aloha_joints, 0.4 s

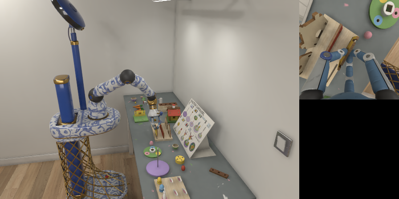R joints 45 54 53 115 -81 60 -121, 489 -112 84, 5 -34 -94, -100 3 -6, 2, tips 0 -13 147, 5 4 146, -6 4 145. Torso joints 591. Base. Camera 147 -1571 953, 18 90 -39, 98 -20 -1
[0.785, 0.939, 0.919, 2.002, -1.411, 1.048, -2.105, 0.01, 0.000, -0.013, 0.147, 0.005, 0.004, 0.146, -0.006, 0.004, 0.145, 0.591, 0.000, 0.000, 0.000]

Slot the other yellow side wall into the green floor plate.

[0.816, 0.831, 1.005, 2.094, -1.461, 1.023, -2.230, 0.00, 0.000, -0.001, 0.141, -0.006, -0.003, 0.137, 0.004, -0.002, 0.138, 0.592, 0.000, 0.000, 0.000]
